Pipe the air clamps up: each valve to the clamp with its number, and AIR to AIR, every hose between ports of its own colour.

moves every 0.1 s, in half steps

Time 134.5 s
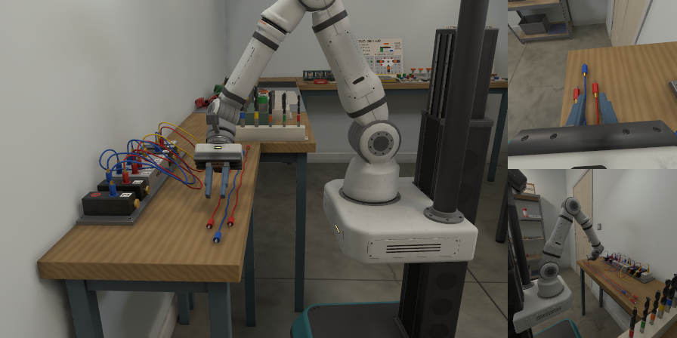C518 R478585463496564423400499505023e536475510

R490518474499500498500
R482536448
R485550444
R493546460
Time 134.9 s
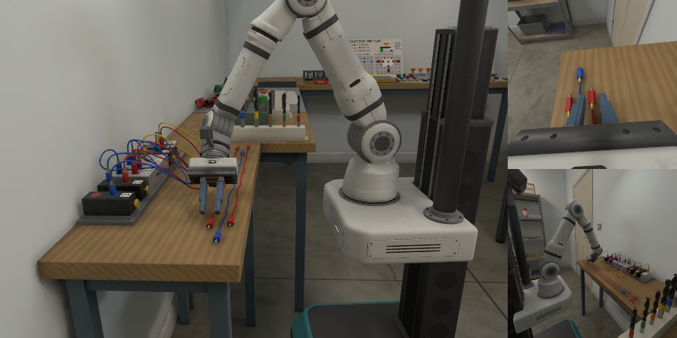C518 R475593454497564423400500504023e529478506

R500534479
R500522491
hold
R500502500
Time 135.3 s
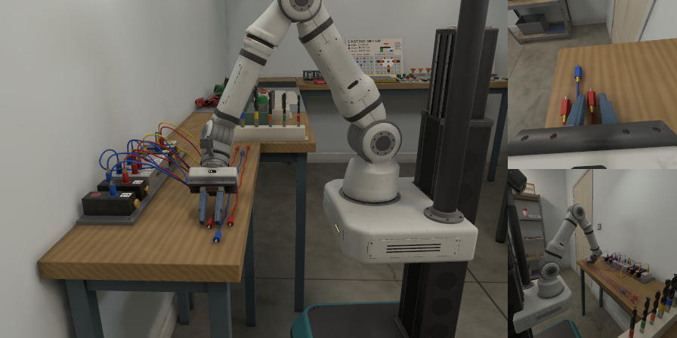C518 R475596452496564423400500505023e525481504

hold
hold
R500502500502500499477
hold
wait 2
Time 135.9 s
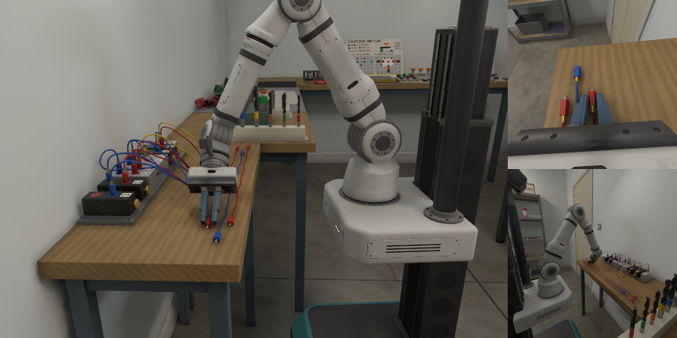C518 R474596452496564423400500505013e525481504

hold
hold
R503486505
R503458514
R501422530508498502500
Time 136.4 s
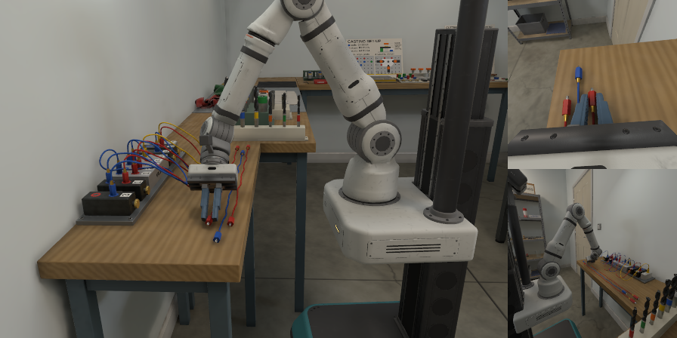C518 R475593453497564423400501505013e528479505

R497398543522492506500
R490394556538488511500
R479404572549484514500
R466424586556484514500
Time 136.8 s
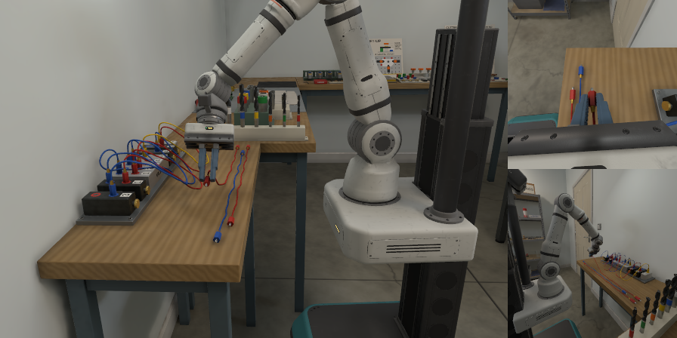C518 R473573464497580440400494496013e547470508

R457444594558484513500
R454460593556484514500
R454468593556482514500
R453474591559482515500
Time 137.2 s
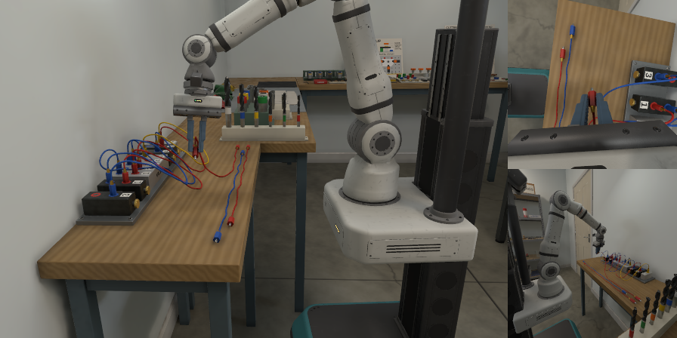C518 R464563483493596474403488481013e552469508

R451480592559482515500
R451484592559482515500
R449484593556482514500
R446486595556482514500
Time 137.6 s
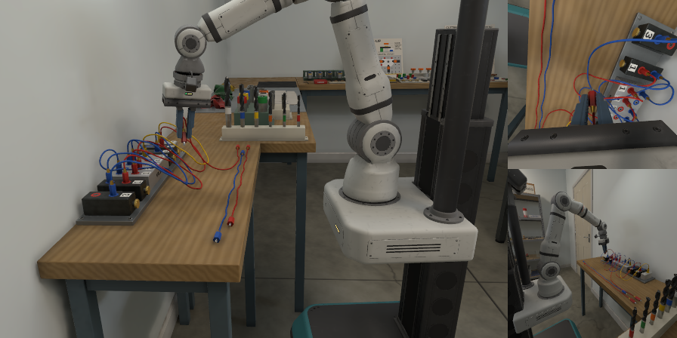C518 R454559502484598512407489465013e549470507

R442488597558482513500
R434494602559484515500
R423496603557482516500
R412512592546486513500
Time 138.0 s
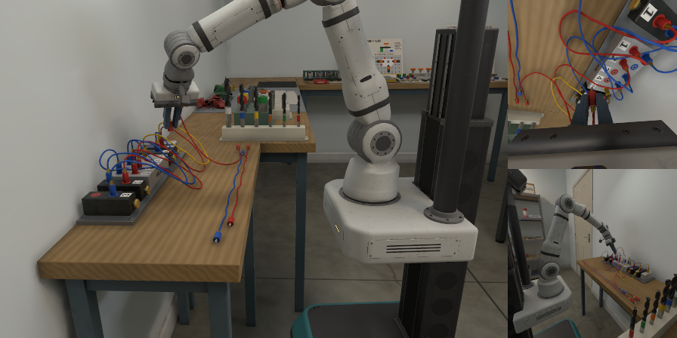C518 R441557523471584546413497451013e542472507

R402532562529490507500
R411554534513496502500
R435568516
R466566505
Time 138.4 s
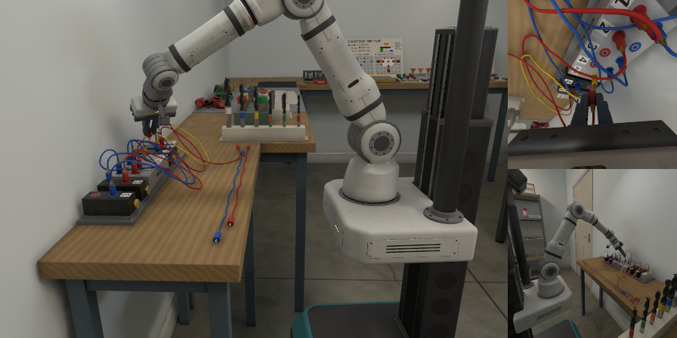C518 R424566532467577555415500448013e526480507

R486556499
R496538498
R502520499502500499500
hold
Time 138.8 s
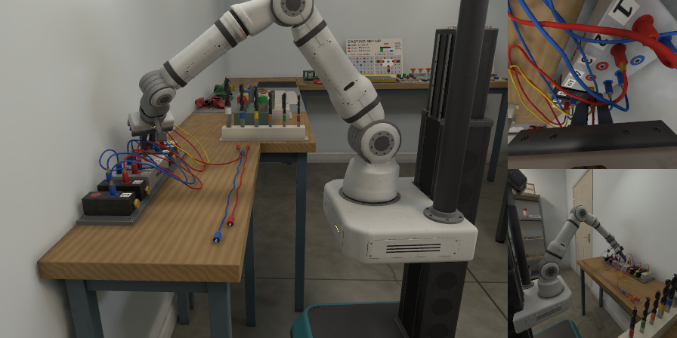C518 R422574532467576555415501447013e521483506

R502500499500500500500
hold
R500502500
R500512500
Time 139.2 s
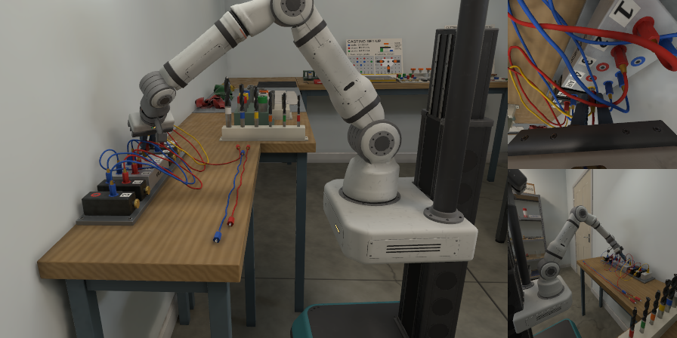C518 R422574531467576555415501447013e521483506

R501522497
R501526497
R500526500500498500500
R501530502497498499500
